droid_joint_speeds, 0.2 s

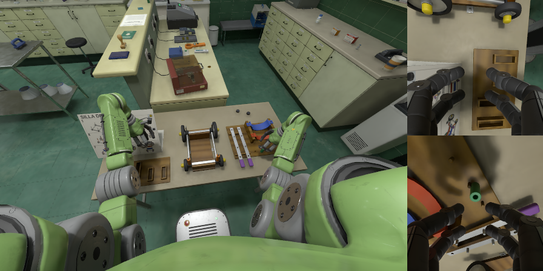R joints 40 -3 54 51 148 131 -53, 461 -428 80, 13 23 -96, -86 50 0, 28, tips 18 -22 146, 18 22 146, -18 23 146, -18 -22 147. L joints 11 -2 76 34 127 157 108, 514 220 183, -10 -25 -96, -99 0 11, 29, tips 18 22 146, 18 -23 147, -18 -22 146, -18 23 147. Torso joints 787. Base. Head -8 56. Camera 104 -12 793, 55 -8 -83, -14 -99 0

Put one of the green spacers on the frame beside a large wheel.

[0.02, 0.01, -0.06, -0.01, 0.04, -0.07, 0.01, 0.78, 0.000, 0.000, 0.000, 0.000, 0.000, 0.000, 0.000, 0.000, 0.000, 0.000, 0.000, 0.000, 0.00, 0.00, 0.00, 0.00, 0.00, 0.00, 0.00, 0.77, 0.000, 0.000, 0.000, 0.000, 0.000, 0.000, 0.000, 0.000, 0.000, 0.000, 0.000, 0.000, 0.000, 0.000, 0.000, 0.00, 0.00, 0.00]
